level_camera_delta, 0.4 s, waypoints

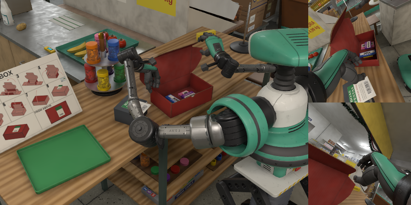R 211 640 1354, -33 45 83, -13 -89 43, 33, tips 15 22 124, 21 71 126, 4 71 125, -12 71 121, -27 73 109. L -9 766 1198, 16 98 -10, -52 0 -85, 33, tips 15 -23 124, 21 -71 126, 4 -71 125, -12 -72 122, -27 -74 110. Base. Camera 1820, 0 58 82, 100 1 0

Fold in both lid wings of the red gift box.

R544515542468499503499t500501500i500500500m500500500r499500500l500500500 L468489505491456476501t500500500i500500499m500500501r500500500l500500500 B500500500
